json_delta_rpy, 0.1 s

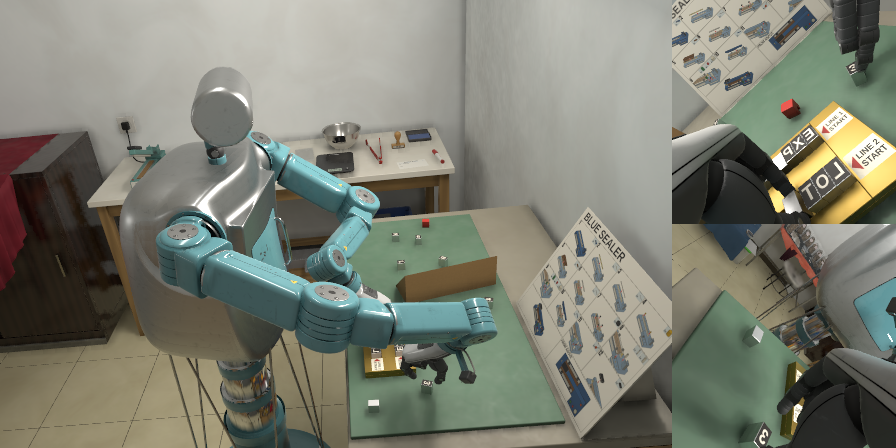R 479 -191 58, 7 24 -97, -97 24 -1, 22, tips 15 21 125, 15 73 125, 6 44 74. L 365 -46 45, -6 -1 -100, -98 -19 6, 8, tips 16 -29 124, 17 -60 125, 7 -45 63. Base. Camera 498 -1062 912, -17 86 -48, 99 14 -10

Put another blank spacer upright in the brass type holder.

{"left": {"position": {"x": -0.7, "y": -2.1, "z": -0.4}, "rotation": {"roll": 0.2, "pitch": -0.6, "yaw": 0.0}, "grip": 0.00}}
